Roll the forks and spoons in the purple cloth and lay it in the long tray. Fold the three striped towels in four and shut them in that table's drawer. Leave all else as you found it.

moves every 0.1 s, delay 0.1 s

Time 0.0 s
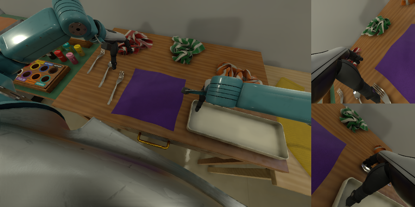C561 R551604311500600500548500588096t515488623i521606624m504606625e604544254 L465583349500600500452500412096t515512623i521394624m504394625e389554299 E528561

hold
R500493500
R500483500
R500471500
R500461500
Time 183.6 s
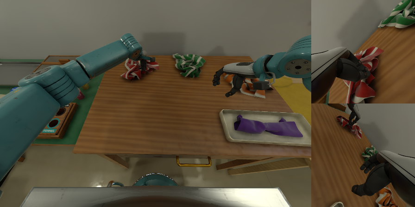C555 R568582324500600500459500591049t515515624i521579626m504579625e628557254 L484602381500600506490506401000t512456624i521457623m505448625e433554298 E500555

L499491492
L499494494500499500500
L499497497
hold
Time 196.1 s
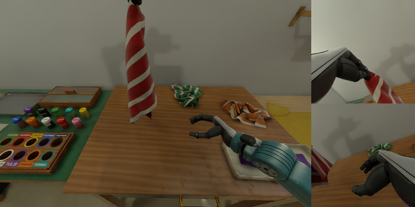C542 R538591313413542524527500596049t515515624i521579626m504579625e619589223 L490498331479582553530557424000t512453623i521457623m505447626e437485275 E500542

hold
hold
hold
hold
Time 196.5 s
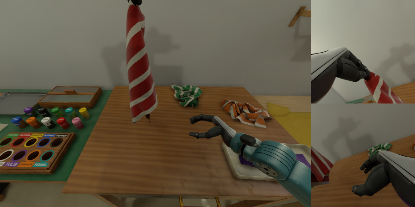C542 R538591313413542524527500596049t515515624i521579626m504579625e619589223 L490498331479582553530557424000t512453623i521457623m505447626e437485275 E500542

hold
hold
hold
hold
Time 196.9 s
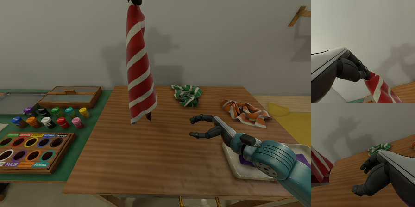C542 R538591313413542524527500596049t515515624i521579626m504579625e619589223 L490498331479582553530557424000t512453623i521457623m505447626e436485275 E500542

hold
hold
hold
hold
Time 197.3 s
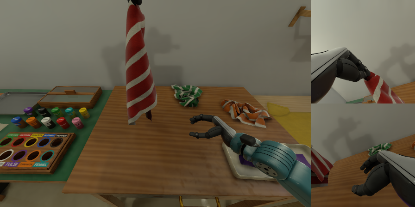C542 R538591313413542524527500596049t515515624i521579626m504579625e619589223 L490498331479582553530557424000t512453623i521457623m505447626e436485275 E500542

hold
hold
hold
hold
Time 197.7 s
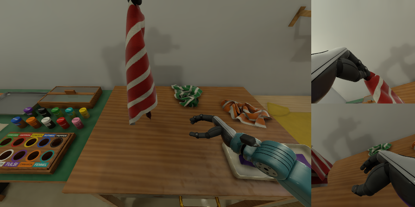C542 R538591313413542524527500596049t515515624i521579626m504579625e619589223 L490498331479582553530557424000t512453623i521457623m505447626e436485275 E500542

hold
hold
hold
hold
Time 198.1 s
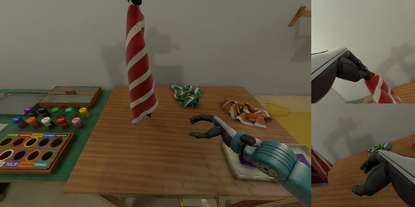C542 R538591313413542524527500596049t515515624i521579626m504579625e619589223 L490498331479582553530557424000t512453623i521457623m505447626e436485275 E500542

hold
hold
hold
hold
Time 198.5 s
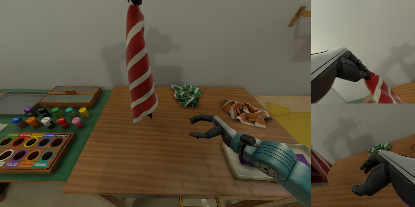C542 R538591313413542524527500596049t515515624i521579626m504579625e619589223 L490498331479582553530557424000t512453623i521457623m505447626e436485275 E500542

hold
hold
hold
hold
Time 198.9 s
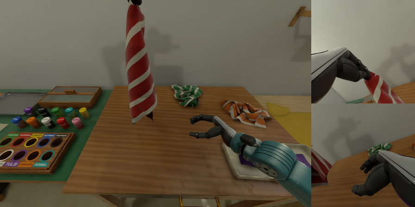C542 R538591313413542524527500596049t515515624i521579626m504579625e619589223 L490498331479582553530557424000t512453623i521457623m505447626e436485275 E500542

hold
hold
hold
hold
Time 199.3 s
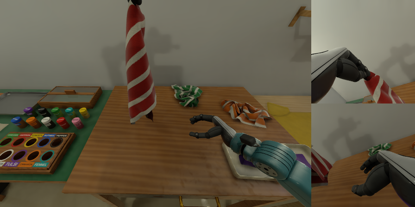C542 R538591313413542524527500596049t515515624i521579626m504579625e619589223 L490498331479582553530557424000t512453623i521457623m505447626e436485275 E500542

hold
hold
hold
hold
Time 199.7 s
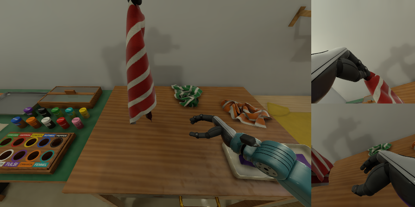C542 R538591313413542524527500596049t515515624i521579626m504579625e619589223 L490498331479582553530557424000t512453623i521457623m505447626e436485275 E500542

hold
hold
hold
hold
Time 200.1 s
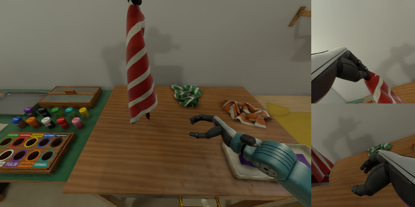C542 R538591313413542524527500596049t515515624i521579626m504579625e619589223 L490498331479582553530557424000t512453623i521457623m505447626e436485275 E500542

hold
hold
hold
hold
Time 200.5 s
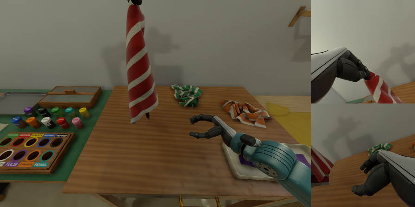C542 R538591313413542524527500596049t515515624i521579626m504579625e619589223 L490498331479582553530557424000t512453623i521457623m505447626e436485275 E500542

hold
hold
hold
hold
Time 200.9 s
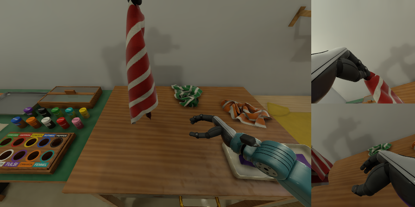C542 R538591313413542524527500596049t515515624i521579626m504579625e619589223 L490498331479582553530557424000t512453623i521457623m505447626e436485275 E500542

hold
hold
hold
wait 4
R495500502500501500500 L500502502
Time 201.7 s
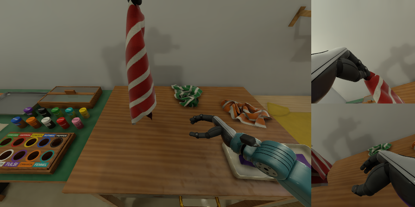C542 R538591313413542524527500596049t515515624i521579626m504579625e619589223 L490498331479582553530557424000t512453623i521457623m505447626e436485275 E500542

R490500504500502501500 L500503503e501497497
R484500506500503501500 L500505505e501496496
R481500508501504501500 L500506506e501497497
R478500508501504501500 L500507507
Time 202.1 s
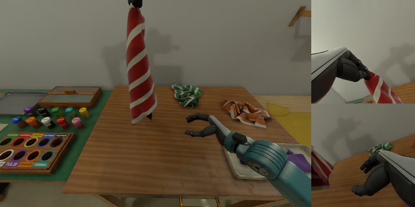C542 R533591315413541527530500595049t515515624i521579626m504579625e614594225 L490499333479582553530557424000t512453623i521457623m505447626e437485274 E500542

R478500509500505502500 L500507507
R478500509500505502500 L500507506
R479500509501504501500 L500507506
R479500508501504501500 L500507507
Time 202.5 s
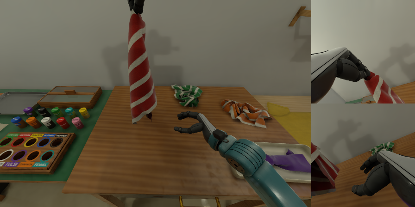C542 R524591319414539533536500593049t515515624i521579626m504579625e600604229 L490502335479582553530557424000t512453623i521457623m505447626e437485275 E500542

R479500508501504501500 L500507507
R483500506500504501500 L500506505
R489500504 L500504503
R495500502
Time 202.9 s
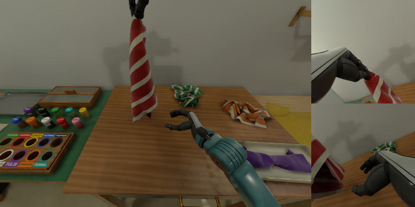C542 R517590322416538538541500591049t515515624i521579626m504579625e588610232 L490505338479582553530557424000t512453623i521457623m505447626e437487277 E500542

hold
R500500500
hold
hold
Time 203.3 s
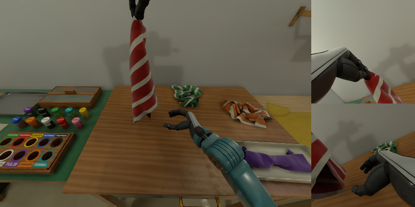C542 R516590323416538538541500591049t515515624i521579626m504579625e586611233 L490505338479582553529557424000t512453623i521457623m505447626e437487277 E500542

hold
hold
hold
hold
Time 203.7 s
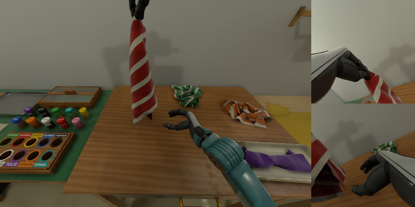C542 R516590323416538538541500591049t515515624i521579626m504579625e586611233 L490505338479582553530557424000t512453623i521457623m505447626e437487277 E500542

hold
hold
hold
hold
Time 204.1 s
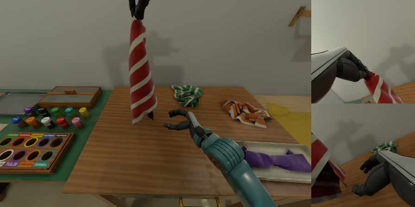C542 R516590323416538538541500591049t515515624i521579626m504579625e586611233 L490505338479582553530557424000t512453623i521457623m505447626e437487277 E500542

hold
hold
hold
hold
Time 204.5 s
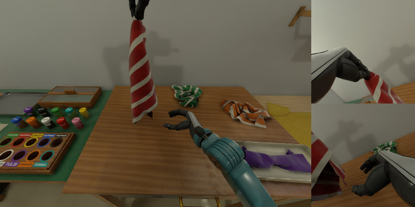C542 R516590323416538538541500591049t515515624i521579626m504579625e586611233 L490505338479582553530557424000t512453623i521457623m505447626e437487277 E500542

hold
hold
hold
hold
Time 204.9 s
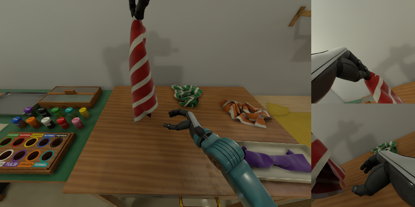C542 R516590323416538538541500591049t515515624i521579626m504579625e586611233 L490505338479582553530557424000t512453623i521457623m505447626e437487277 E500542

hold
hold
hold
hold
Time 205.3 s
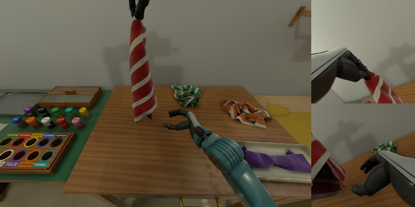C542 R516590323416538538541500591049t515515624i521579626m504579625e586611233 L490505338479582553530557424000t512453623i521457623m505447626e437487277 E500542

hold
hold
hold
hold
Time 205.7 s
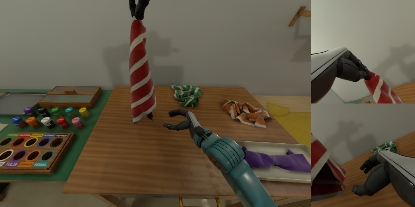C542 R516590323416538538541500591049t515515624i521579626m504579625e586611233 L490505338479582553530557424000t512453623i521457623m505447626e437487277 E500542

hold
hold
hold
hold
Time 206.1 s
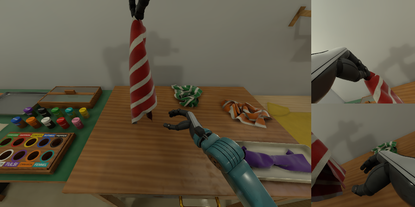C542 R516590323416538538541500591049t515515624i521579626m504579625e586611233 L490505338479582553530557424000t512453623i521457623m505447626e437487277 E500542

hold
hold
hold
hold
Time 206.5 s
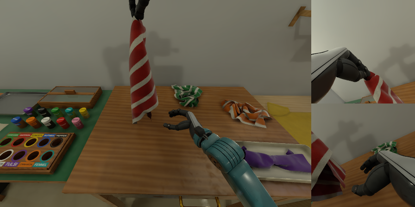C542 R516590323416538538541500591049t515515624i521579626m504579625e586611233 L490505338479582553530557424000t512453623i521457623m505447626e437487277 E500542

hold
hold
hold
hold
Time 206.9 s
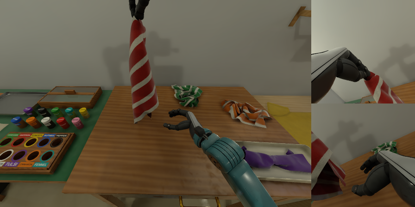C542 R516590323416538538541500591049t515515624i521579626m504579625e586611233 L490505338479582553530557424000t512453623i521457623m505447626e437487277 E500542

hold
hold
hold
Re504498501
Re518491509
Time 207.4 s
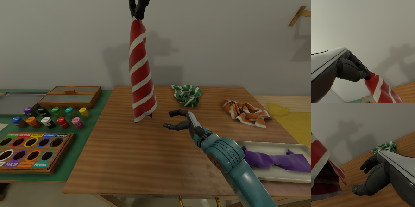C542 R516590323416538538541500591049t515515624i521579626m504579625e586611233 L490505338479582553530557424000t512453623i521457623m505447626e437487277 E500542

Re530484517
Re534479521
Re532477522
Re529475523
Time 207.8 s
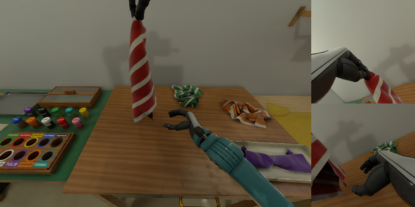C542 R516591323416538538542500591049t515515624i521579626m504579625e596605239 L490505338479582553529557424000t512453623i521457623m505447626e437487277 E500542

Re526474523
R500500500500500500500e521475521
R500500500e512485512
Re505494504
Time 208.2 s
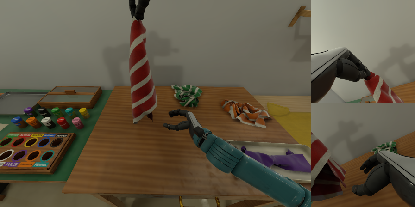C542 R516591323416538539542500591049t515515624i521579626m504579625e606595248 L490505338479582553530557424000t512453623i521457623m505447626e437487277 E500542

hold
hold
hold
R495500500500502500500t500502500i500498500m500498500
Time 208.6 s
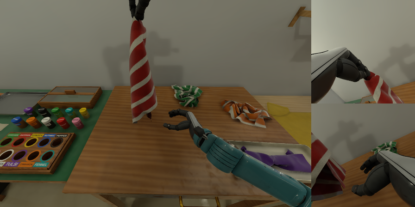C542 R516591323416538539542500591049t515515624i521579626m504579625e608593249 L490505338479582553530557424000t512453623i521457623m505447626e437487277 E500542

R490500501500504499500t500503500m500499500
R484501502500505499500t501512499i500493499m500496499
R481501503499507499500t500502500i500498500m500499500
R480502504499508499500t500509499i500493499m500495499
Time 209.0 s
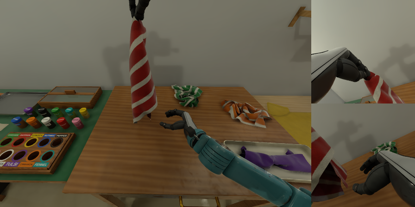C542 R511591324418538543547500588039t516521624i521575625m504576625e602597251 L490505338479582553530557424000t512453623i521457623m505447626e437487277 E500542

R480502505499508498500t499496500i500501500m500499500e467513510
R481503505499506499500e471509510
R482503506500505499500e474507508
R483505508
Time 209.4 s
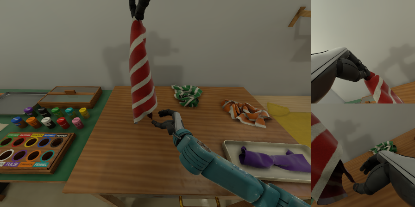C542 R503592326424540551556500583040t515519624i521574625m504575625e588603254 L490505338479582553530557424000t512453623i521457623m505447626e437487277 E500542

R485507510
R489507509
R493505506
R496503503
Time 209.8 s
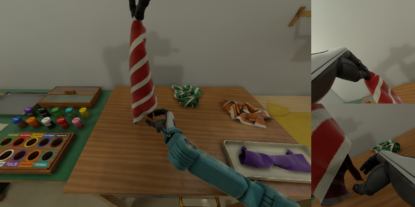C542 R497595330425541552557500582042t515518624i521575625m504575625e580604256 L490505338479582553530557424000t512453623i521457623m505447626e437487277 E500542

R499501501
hold
hold
hold
Rt500502500i500498500m500498500
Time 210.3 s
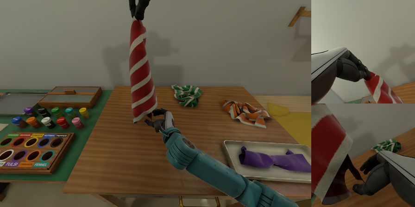C542 R497595330425541552557500582042t515518624i521575625m504575625e579605257 L490505338479582553530557424000t512453623i521457623m505447626e437487277 E500542

Rt500505500i500496500m500496500
hold
Rt500504500i500496500m500496500
Rt500503500i500496500m500496500
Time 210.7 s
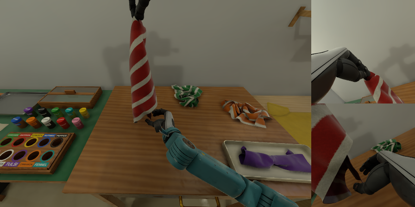C542 R497595330425541552557500582035t515522624i521572625m504572625e580605257 L490505338479582553530557424000t512453623i521457623m505447626e437487277 E500542

Rt500503500i500496500m500496500
Rt500503500i500496500m500496500
Rt500503500i500496500m500496500
Rt500503500i500496500m500496500
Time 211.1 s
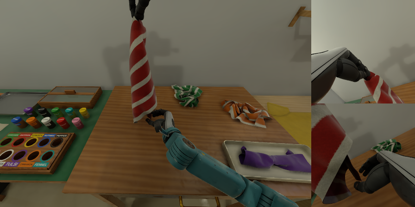C542 R497595330425541552557500582027t515525624i521567625m504567625e580605257 L490505338479582553530557424000t512453623i521457623m505447626e437487277 E500542

Rt500503500i500496500m500496500
Rt500504500i500496500m500496500
Rt500504500i500496500m500496500
Rt500504500i500496500m500496500
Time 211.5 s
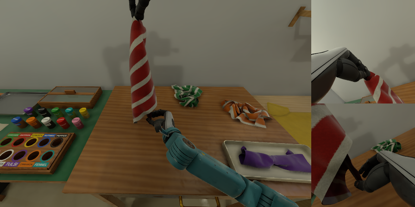C542 R497595330425541552557500582018t515529624i521562625m504562625e580605257 L490505338479582553530557424000t512453623i521457623m505447626e437487277 E500542

Rt500504500i500496500m500496500
Rt500504500i500496500m500496500
Rt500504500i500495500m500496500
Rt500504500i500495500m500496500
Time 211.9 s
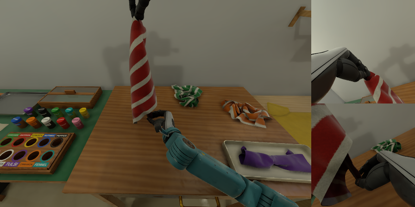C542 R497595330425541552557500582008t515534624i521557625m504557625e580605257 L490505338479582553530557424000t512453623i521457623m505447626e437487277 E500542

Rt500504500i500495500m500495500
Rt500504500i500495500m500495500
Rt500504500i500495499m500495500
Rt500505500i500494498m500495500
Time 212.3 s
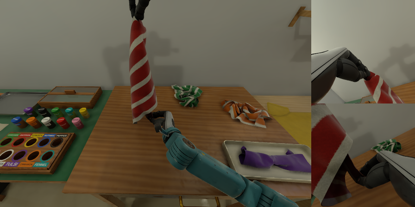C542 R497595330425541552557500582000t515538624i521552626m504551625e580605257 L490505338479582553530557424000t512453623i521457623m505447626e437487277 E500542

Rt500507500
Rt501509497i499495498m500497498
Rt502521492i498487495m501493496
Rt504531486i497480491m501489494
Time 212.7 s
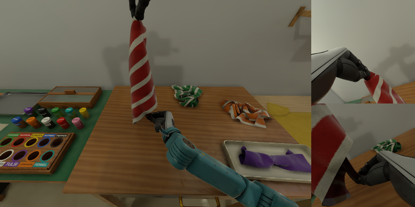C542 R497595330425541552557500582000t514538626i521550625m504549626e580605257 L490505338479582553530557424000t512453623i521457623m505447626e437487277 E500542

Rt505533484i498478489m501489494
hold
hold
hold
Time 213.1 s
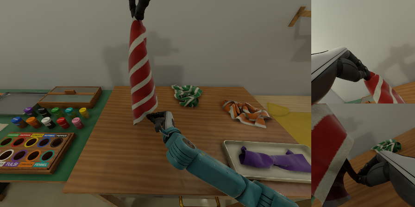C542 R497595330425541552557500582000t514540625i521547625m506547625e580605257 L490505338479582553530557424000t512453623i521457623m505447626e437487277 E500542

hold
hold
hold
hold
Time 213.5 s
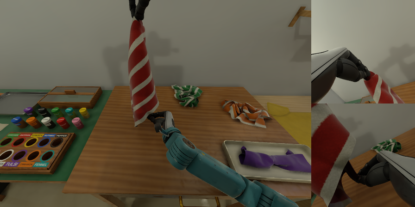C542 R497595330425541552557500582000t515540625i521548625m507547625e580605257 L490505338479582553530557424000t512453623i521457623m505447626e437487277 E500542

hold
hold
hold
hold
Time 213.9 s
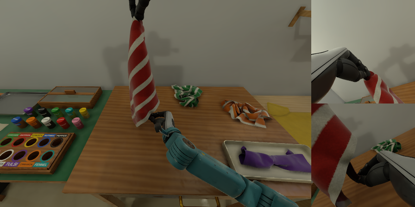C542 R497595330425541552557500582000t515540625i521548625m507547625e580605257 L490505338479582553530557424000t512453623i521457623m505447626e437487277 E500542

hold
hold
hold
hold
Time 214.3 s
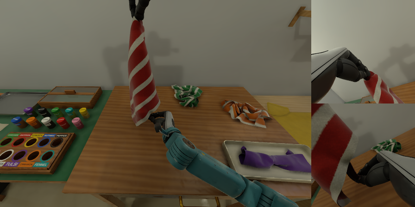C542 R497595330425541552557500582000t515540625i521548625m507547625e580605257 L490505338479582553530557424000t512453623i521457623m505447626e437487277 E500542

hold
hold
hold
hold
